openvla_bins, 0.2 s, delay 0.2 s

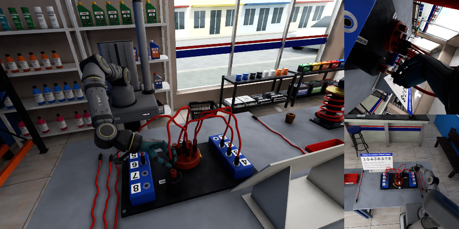R -3 153 527, 72 65 -22, 57 -39 72, 9, tips 14 26 105, 20 49 105, 3 48 105. Base. Camera 531, -5 -87 -48

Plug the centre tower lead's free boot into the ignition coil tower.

128 131 130 128 128 128 0 128 128 128 128 128 128 128 128 128 128 128 128
